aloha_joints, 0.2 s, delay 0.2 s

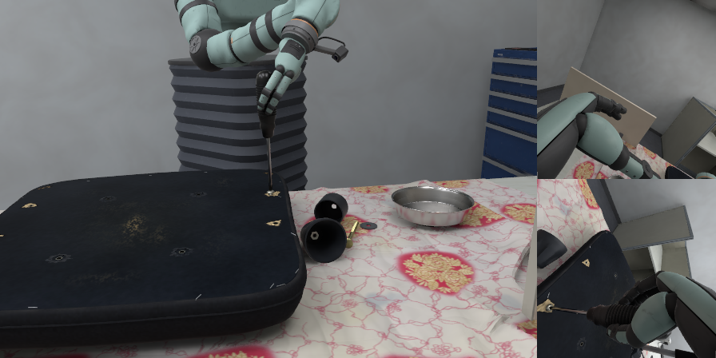R joints 32 22 3 79 26 -139 90, 468 -455 237, -43 -23 -87, 48 -88 0, 26, tips 12 20 104, 18 58 105, 3 59 105. L joints 65 50 -35 86 -91 50 -137, 576 73 576, -13 -95 -30, -99 12 2, 81, tips 13 10 103, 18 -89 104, 3 -89 105. Torso joints 375. Camera 983 -1083 354, -61 73 -29, 77 63 -4
[1.133, 0.876, -0.613, 1.504, -1.582, 0.866, -2.397, 1.00, 0.013, 0.010, 0.103, 0.018, -0.089, 0.104, 0.003, -0.089, 0.105, 0.560, 0.383, 0.057, 1.378, 0.447, -2.431, 1.570, 0.32, 0.012, 0.020, 0.104, 0.018, 0.058, 0.105, 0.003, 0.059, 0.105, 0.375]

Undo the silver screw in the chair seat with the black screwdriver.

[1.134, 0.876, -0.614, 1.505, -1.584, 0.865, -2.395, 1.00, 0.013, 0.010, 0.103, 0.018, -0.089, 0.104, 0.003, -0.089, 0.105, 0.361, 0.646, -0.154, 1.686, 0.619, -2.064, 1.182, 0.14, 0.014, 0.045, 0.095, 0.017, 0.043, 0.100, 0.004, 0.050, 0.102, 0.375]
